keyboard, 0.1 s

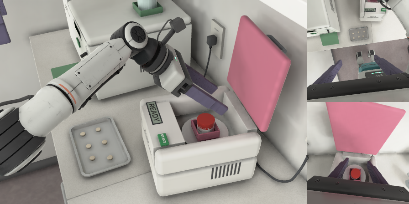R 128 512 622, 74 67 7, 14 -5 -99, 74. L -331 311 647, 0 100 0, 37 0 -93, 128. Camera 720, -3 64 77, 100 4 0

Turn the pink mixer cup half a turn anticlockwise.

R> d7 f16 s2
